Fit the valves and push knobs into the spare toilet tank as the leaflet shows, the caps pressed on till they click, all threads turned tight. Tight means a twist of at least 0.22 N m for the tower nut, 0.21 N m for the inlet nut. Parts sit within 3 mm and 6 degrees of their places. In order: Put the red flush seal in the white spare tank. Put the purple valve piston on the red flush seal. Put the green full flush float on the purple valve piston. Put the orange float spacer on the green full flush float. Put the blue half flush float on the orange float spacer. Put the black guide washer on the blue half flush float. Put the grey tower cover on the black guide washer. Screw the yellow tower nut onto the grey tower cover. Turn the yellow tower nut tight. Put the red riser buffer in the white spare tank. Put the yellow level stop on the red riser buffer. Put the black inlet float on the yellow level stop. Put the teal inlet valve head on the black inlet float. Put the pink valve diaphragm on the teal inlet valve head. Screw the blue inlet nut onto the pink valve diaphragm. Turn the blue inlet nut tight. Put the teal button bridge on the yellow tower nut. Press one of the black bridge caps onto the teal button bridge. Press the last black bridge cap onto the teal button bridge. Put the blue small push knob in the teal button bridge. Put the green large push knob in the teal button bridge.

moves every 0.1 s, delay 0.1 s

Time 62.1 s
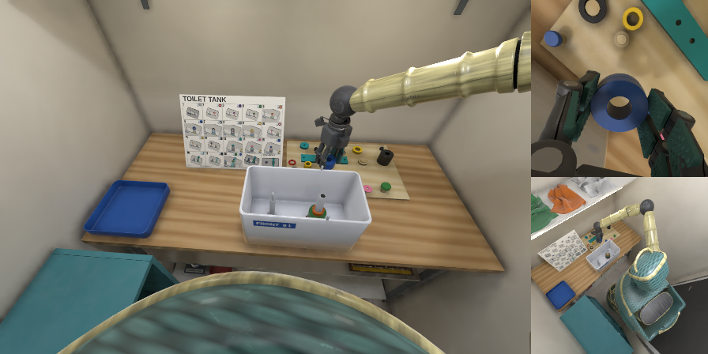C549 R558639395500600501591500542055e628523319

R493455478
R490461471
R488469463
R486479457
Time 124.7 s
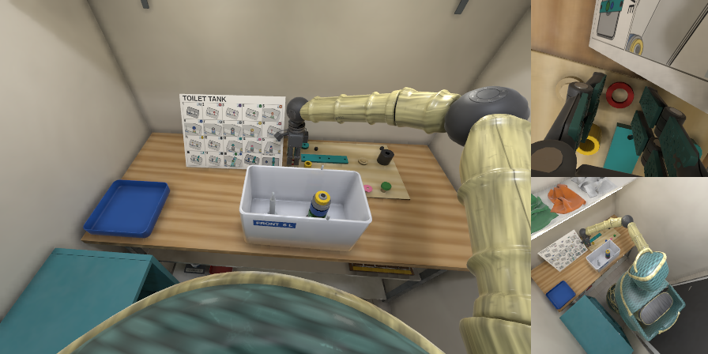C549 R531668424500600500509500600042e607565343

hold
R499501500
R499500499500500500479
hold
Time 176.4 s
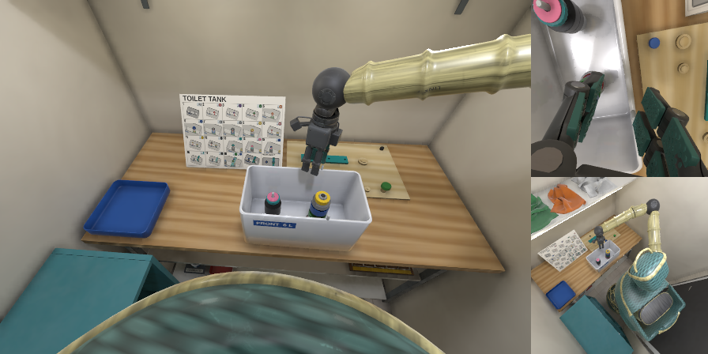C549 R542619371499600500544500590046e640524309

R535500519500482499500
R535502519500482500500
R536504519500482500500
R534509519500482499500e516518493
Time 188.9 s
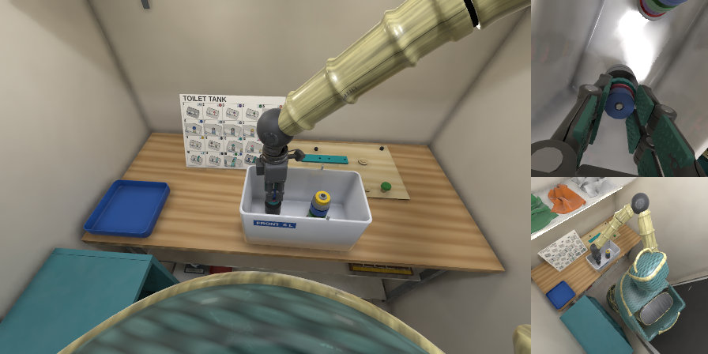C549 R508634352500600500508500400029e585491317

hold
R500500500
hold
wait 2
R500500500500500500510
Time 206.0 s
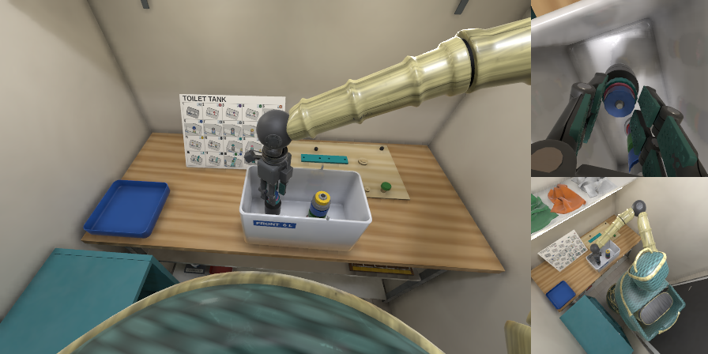C549 R507634352500600500547500588038e614525329

R500500500500448500500e508520504
R499500499499448500500
R499501499499448500500
R500500500500448500500
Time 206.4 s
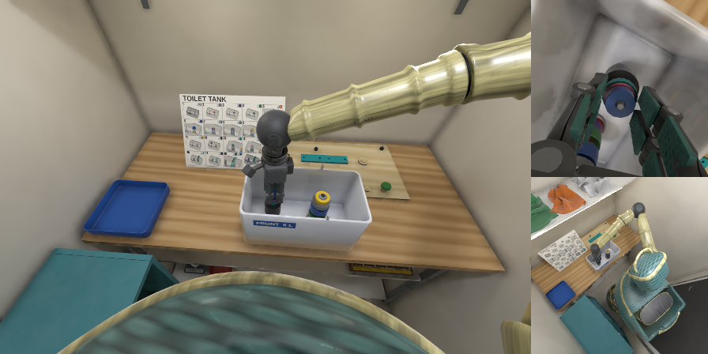C549 R507634352500600500471500596038e617532330

R500500500500448500500
R500500500500447500500
R499500500500447500500
R499500500500448500500e504512502
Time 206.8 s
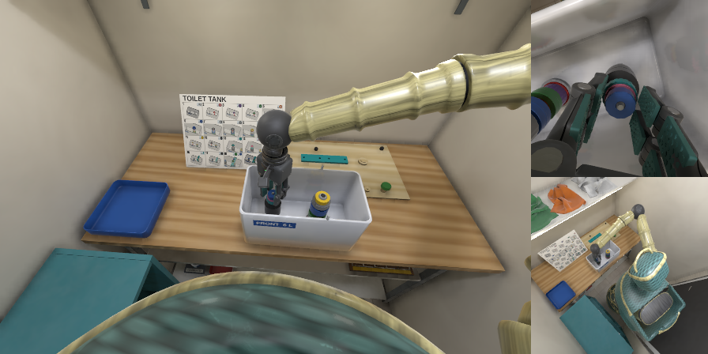C549 R508634352500600500412500547038e619537331

R499500500500448499500
R500500500500448499500
R500500500499453500500e503512502
R500500499499472500500
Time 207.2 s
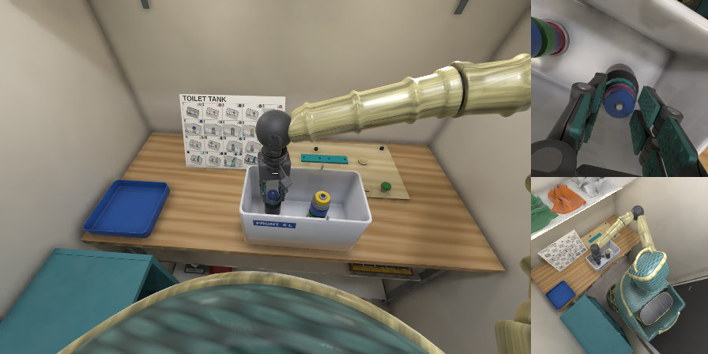C549 R508634352500600500404500473038e621542332

R500500500500490500500
hold
R499500500500501500481
hold
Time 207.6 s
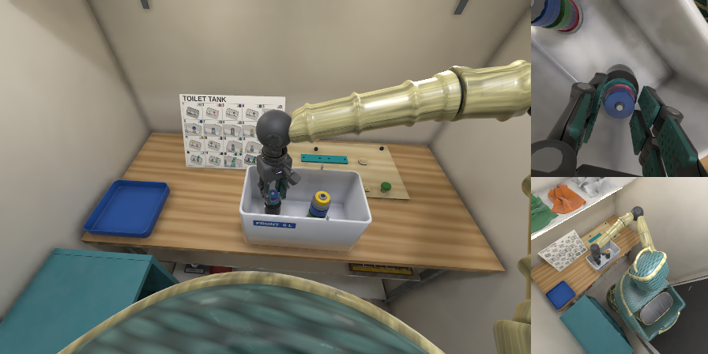C549 R508634352500600500410500457038e621543332

R500500500500500500500
hold
R500500499500505500500
R500500499500524500500
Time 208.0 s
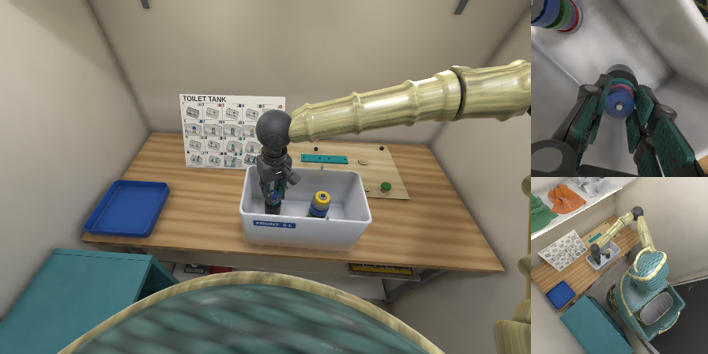C549 R508634352500600500409500458028e621542332

R500500499500542500500
R500500499501550500500
R500500500501552500500e496492499
R500500500500552500500
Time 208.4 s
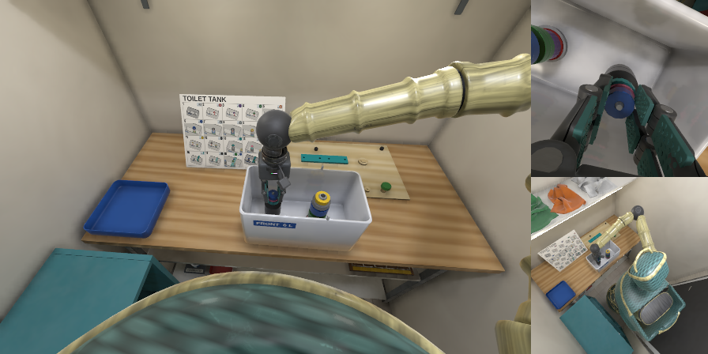C549 R508634352500600500401500517028e620538331

R500500500500552500500
R500500500500552500500
R500500500500552500500
R501500500501552500500
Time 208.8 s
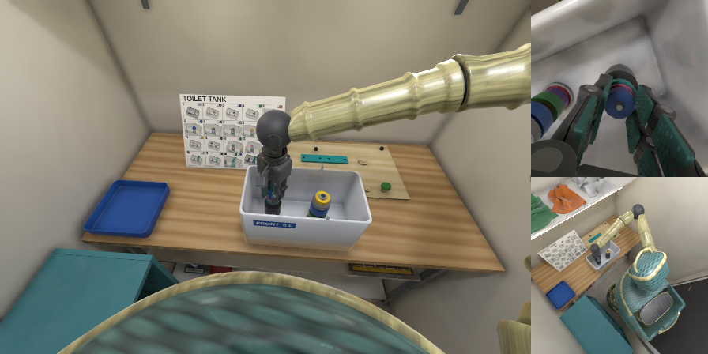C549 R507634352500600500442500581028e617533330

R501500499501552500500
R501500499501552500500
R501500499501551499500e493488498
R501500499501551499500
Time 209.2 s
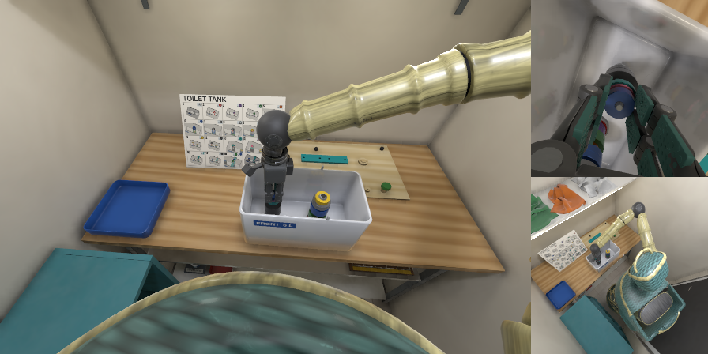C549 R507635352500600500515500599028e615527329

R501500499501552500500
R501500499501552500500
R501500499500552499500
R501500499500546499500
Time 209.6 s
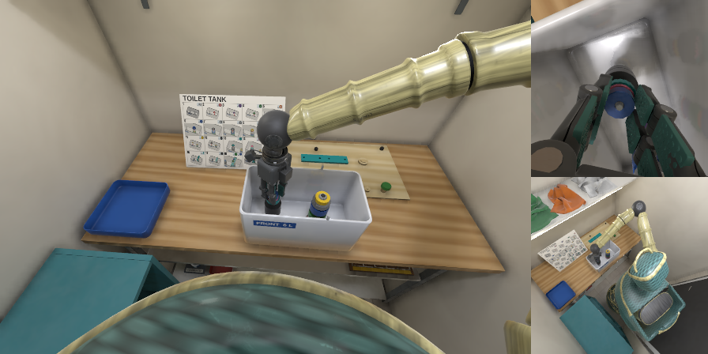C549 R507635352499600500580500560028e611520328

R501500499500533499500
R501500499500522499500
R501499499500518499500
R501499499500518499500
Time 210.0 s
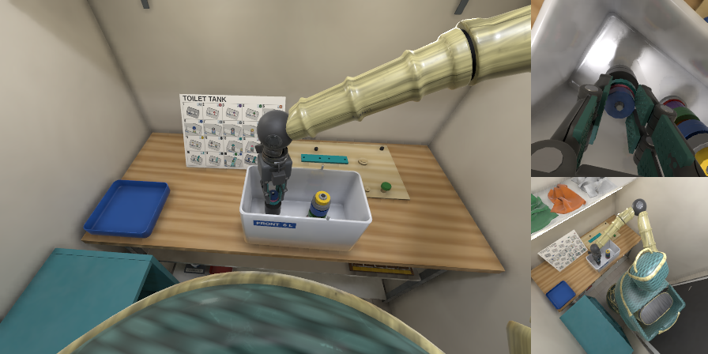C549 R507635352499600500598501521028e609517327

R501499499500517499500
R501499499500517499500
R501499499500517499500
R501499500500516499500
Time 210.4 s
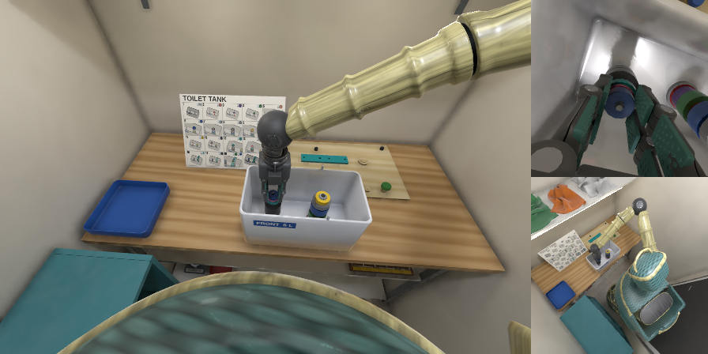C549 R507635352499600500600501495028e607514326

R500500500500499500500
hold
hold
hold
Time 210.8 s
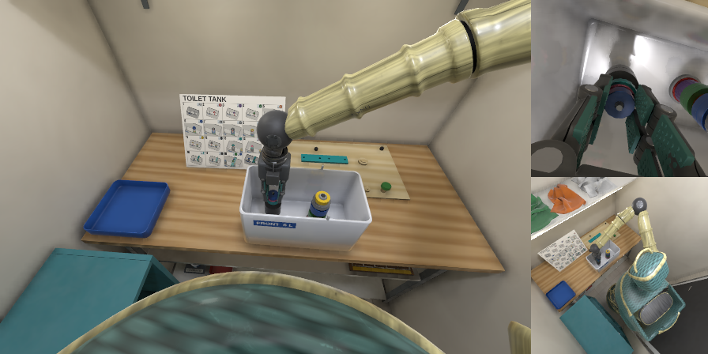C549 R507635352500600500599500489028e606513326

hold
R500500500500503500500
R500500500500507500500
hold
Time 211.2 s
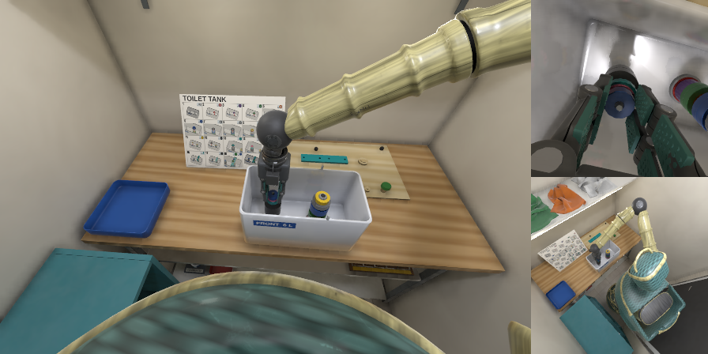C549 R507635352500600500599500485028e606513326

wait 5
R500501500
hold
hold
R500501500500504500500
R500501500500506500500
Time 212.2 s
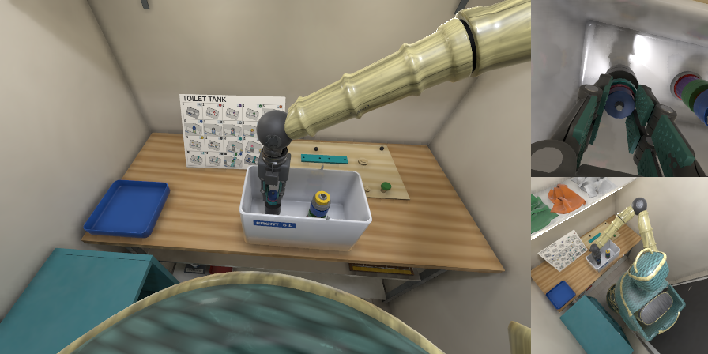C549 R507635352500600500599500483028e606512326

hold
hold
R500501500500502500514
hold
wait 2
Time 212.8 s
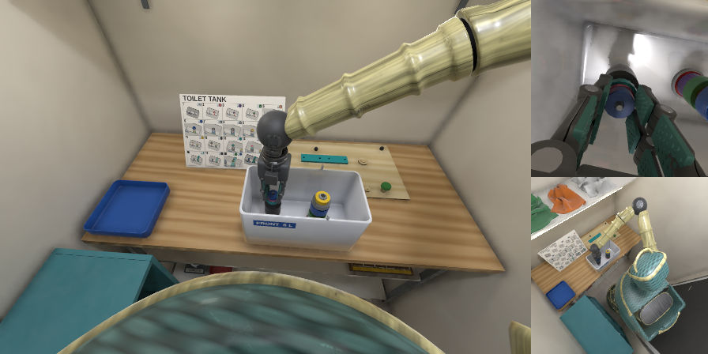C549 R507635352499600500598501479028e605512326

hold
hold
hold
hold
R500497500
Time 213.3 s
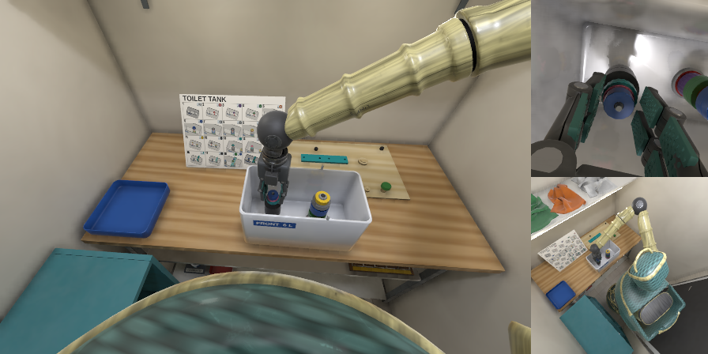C549 R507635352499600500598501479043e605512326

R500487500
R501475501500501500500
R506467508500507500500
R513466518500513500515
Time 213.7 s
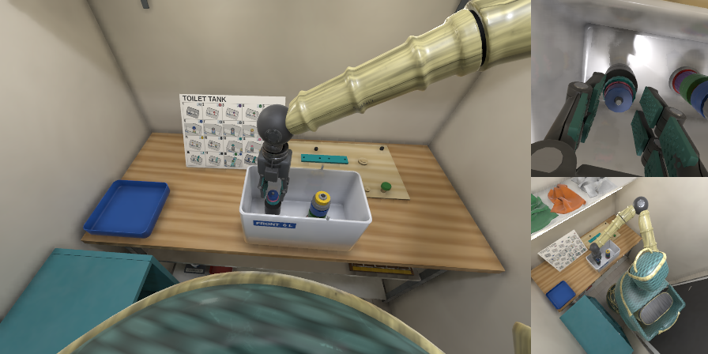C549 R508628352499600500597501477043e608508321

R522476528500517500500
R528489535500518500500
R530497539500518500500
R530500540500518500500
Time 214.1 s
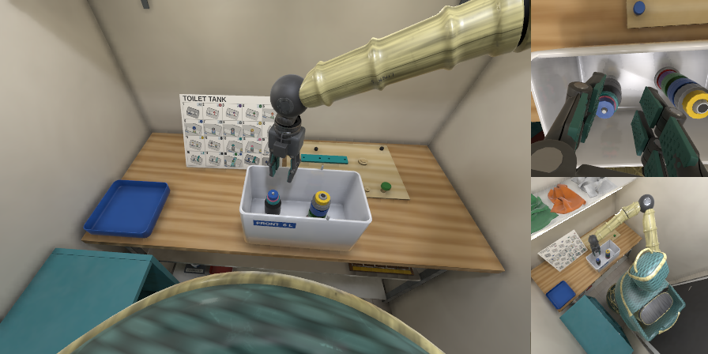C549 R518619365499600500588501453047e614506317

R530501539500518499500
R531503538500518499500
R530506539501518499500
R530510538501518500500e505512505
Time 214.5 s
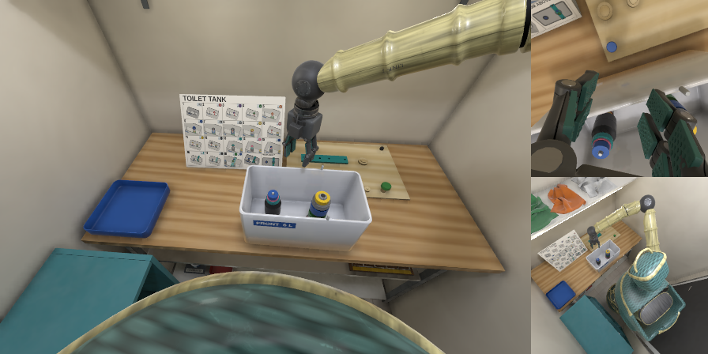C549 R531620382499600499572500431058e617509318

R529513537501518500500e504515508
R528517537501518499500
R527520536501518499500
R526523535501518500500
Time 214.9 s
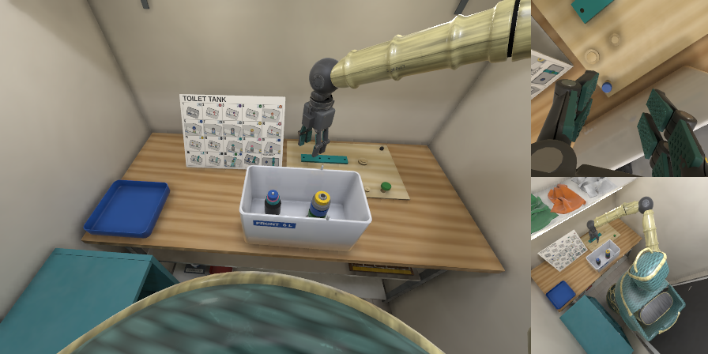C549 R543626399500600500551500414058e618516321

R526524534501518500500
R527524534500518499500
R526524534501518499500
R525525534501518499500
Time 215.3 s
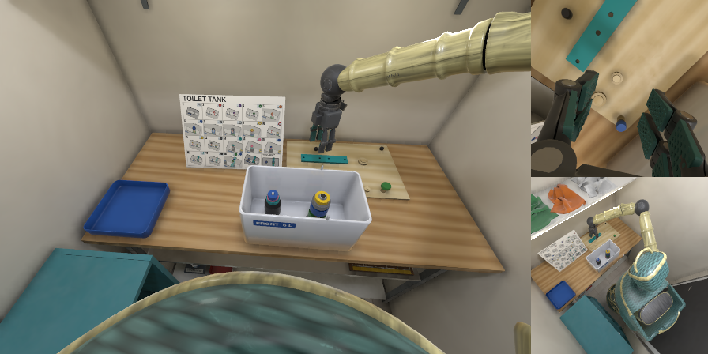C549 R555637414500600499526499403058e616525327

R523528531501518500500
R521533528501518500500
R516536522501514500500
R511537515501510499500
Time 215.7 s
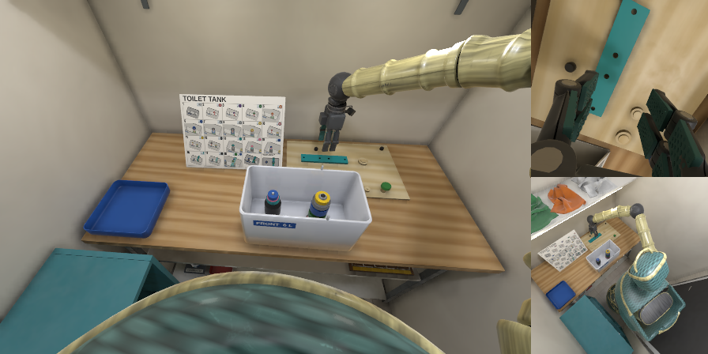C549 R565650427499600499499499400058e614537334

R505532507
R500523502
R499512500501500500500
hold
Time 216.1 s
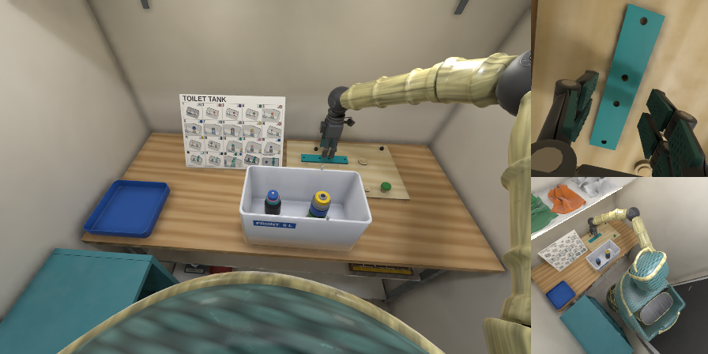C549 R567661430500600500493500400058e613543336

hold
hold
R499508499
R498516498
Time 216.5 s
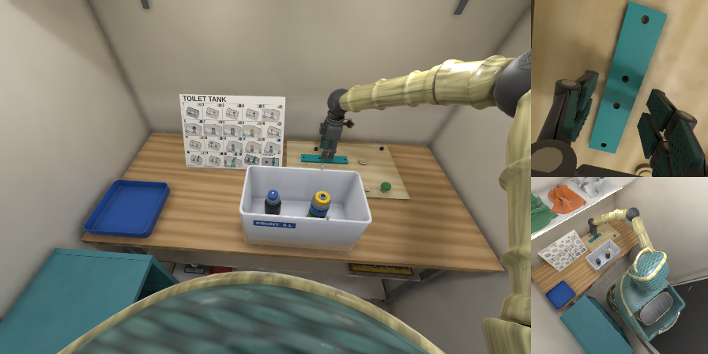C549 R567662430500600500493500400058e613544337

R498520498
R499517500
R500511500
R500505500
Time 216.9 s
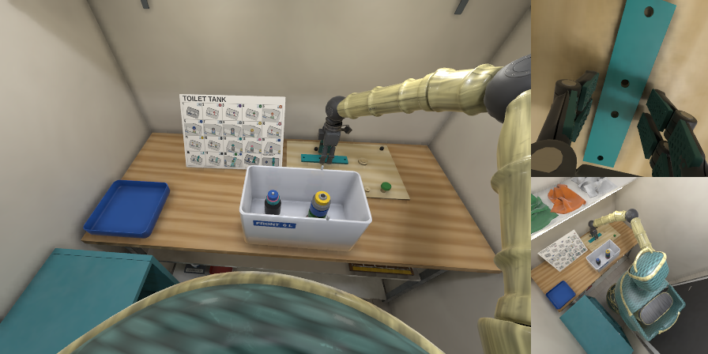C549 R567670429500600500493500400058e612548338

R499502500
R499500500
R500499500500500500474
R500499500
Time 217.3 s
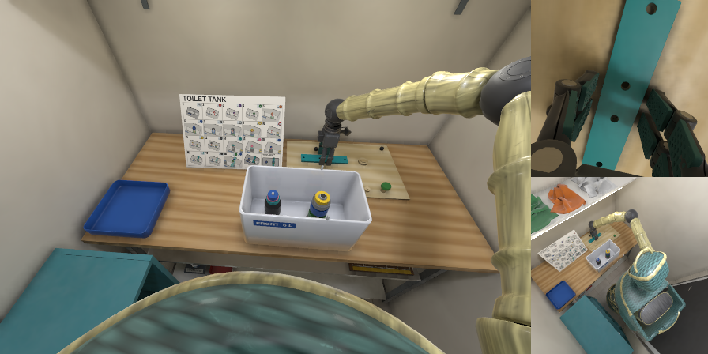C549 R567671429500600500493500400058e612548338

hold
hold
hold
hold
R500494500
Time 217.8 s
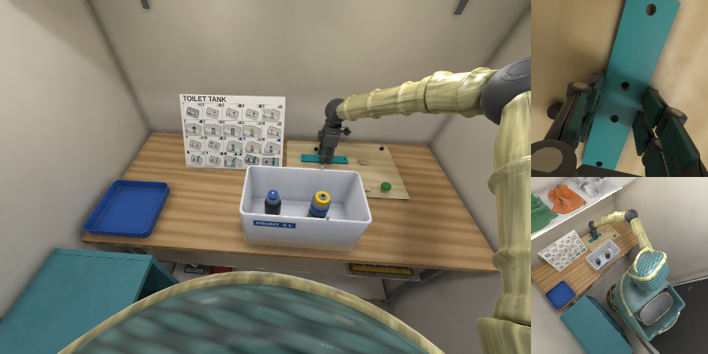C549 R567671429500600500493500400043e612548338

R500484500
R499471499
R498461496
R497457493500497500500
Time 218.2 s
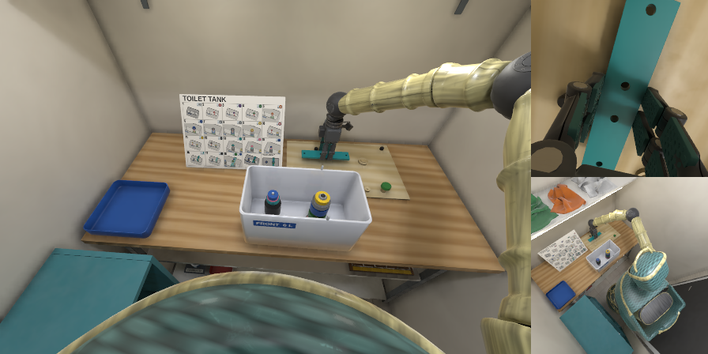C549 R566660429500600500493500400043e613541336

R495461489499492500500
R492467485499487500500
R491473482499484500500
R491476480499483500500
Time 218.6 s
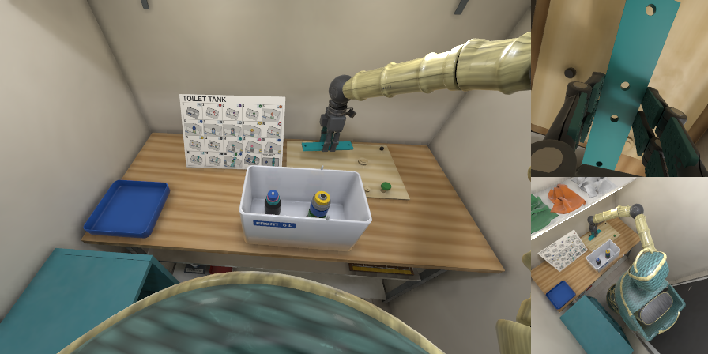C549 R564646424500600500507500400043e615533331

R489479478500482500500
R488481477500482500500
R488483476499482500500
R488482476499482500500
